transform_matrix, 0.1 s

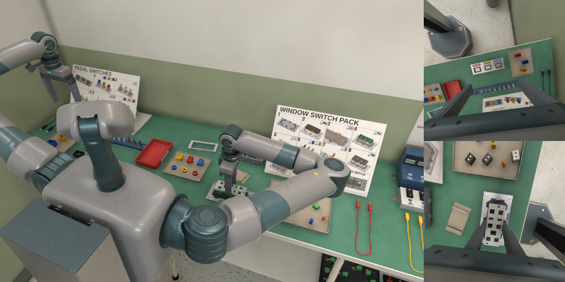R 474 -142 59, 0 0 -100, -100 -6 0, 44. L 436 588 300, 0 0 -100, 0 100 0, 128. Base. Camera -295 -442 992, 69 34 -64, 42 -91 -3
right matrix: 0.063 -0.998 0.002 0.474 -0.998 -0.063 0.001 -0.142 -0.001 -0.002 -1.000 0.059; gripper: 0.044
left matrix: -1.000 0.000 -0.002 0.436 0.000 1.000 -0.002 0.588 0.002 -0.002 -1.000 0.300; gripper: 0.128
base: 0.000 0.000 0.000

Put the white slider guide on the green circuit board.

right matrix: 0.063 -0.998 0.002 0.474 -0.998 -0.063 0.000 -0.142 0.000 -0.002 -1.000 0.058; gripper: 0.037
left matrix: -1.000 0.000 -0.001 0.436 0.000 1.000 -0.001 0.588 0.001 -0.001 -1.000 0.300
